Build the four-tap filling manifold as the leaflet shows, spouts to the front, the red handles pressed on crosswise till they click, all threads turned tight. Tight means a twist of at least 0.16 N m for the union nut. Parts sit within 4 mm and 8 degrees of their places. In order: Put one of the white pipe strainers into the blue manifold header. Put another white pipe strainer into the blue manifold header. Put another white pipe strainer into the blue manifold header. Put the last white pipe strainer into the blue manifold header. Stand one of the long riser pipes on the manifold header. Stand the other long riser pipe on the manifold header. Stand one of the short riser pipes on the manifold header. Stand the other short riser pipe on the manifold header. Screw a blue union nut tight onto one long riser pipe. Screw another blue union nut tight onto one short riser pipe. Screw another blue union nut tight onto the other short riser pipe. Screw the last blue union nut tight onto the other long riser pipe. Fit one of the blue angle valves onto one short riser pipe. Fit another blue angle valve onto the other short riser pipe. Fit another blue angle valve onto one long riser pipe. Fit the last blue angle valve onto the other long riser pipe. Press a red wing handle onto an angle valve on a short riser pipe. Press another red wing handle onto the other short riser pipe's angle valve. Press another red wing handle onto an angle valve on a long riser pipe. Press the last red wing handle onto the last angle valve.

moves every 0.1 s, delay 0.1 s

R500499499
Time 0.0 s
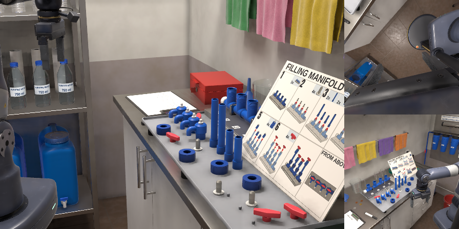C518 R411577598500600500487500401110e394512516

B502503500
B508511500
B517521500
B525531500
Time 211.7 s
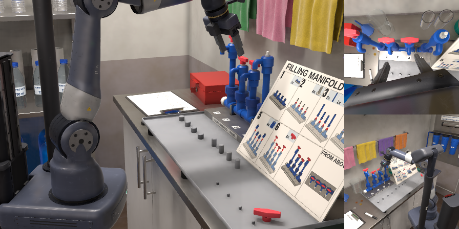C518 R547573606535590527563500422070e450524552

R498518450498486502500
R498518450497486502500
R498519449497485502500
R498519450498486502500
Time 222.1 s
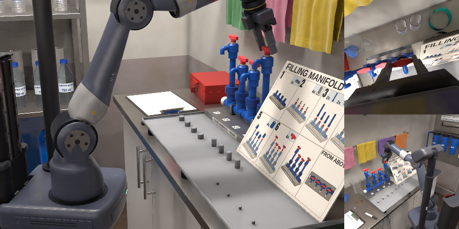C518 R572567593534594510530500404057e475534560

hold
R499497499
hold
hold
R499501499500500500513
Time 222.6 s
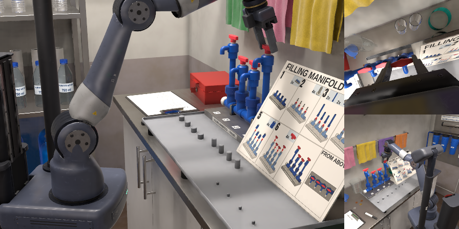C518 R572566593533594510530500404057e476534560

R499503498
hold
R498498498
R493489497
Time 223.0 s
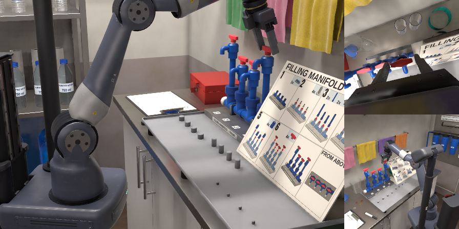C518 R572567593533594510530500404070e475534560

R486480495
R474481491
R463488487
R456494485
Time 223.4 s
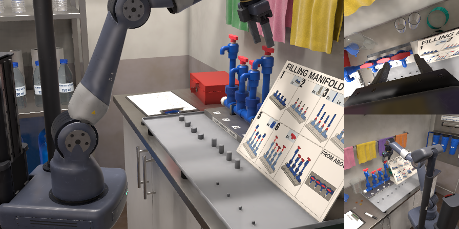C518 R564561590533594510530500404070e466529556

R454498484
R455502484
R458504485
R466504488
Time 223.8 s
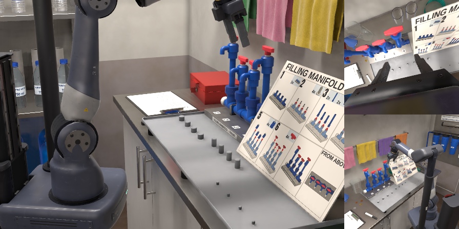C518 R545561584534594510530500405070e446523549

R475502491
R486501495
hold
hold
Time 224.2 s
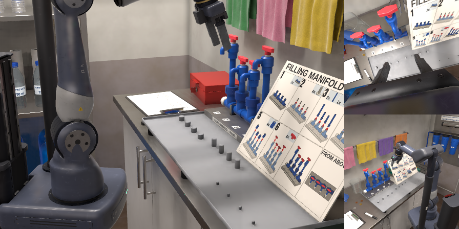C518 R536562582534594510530500405070e439523547

hold
R500499499
hold
hold
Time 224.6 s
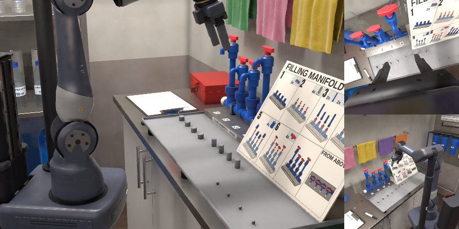C518 R536561582533594510530500404070e439523547

hold
hold
hold
hold
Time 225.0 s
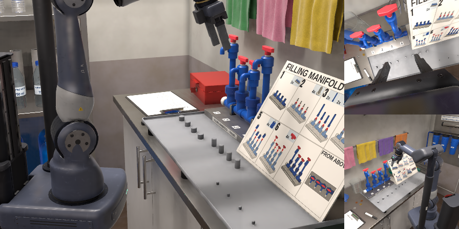C518 R536561582533594510530500404070e439523547

hold
hold
hold
hold
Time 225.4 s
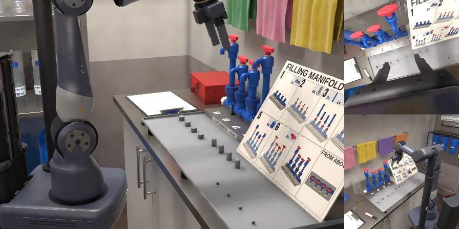C518 R536561582533594510530500404070e439523547

done
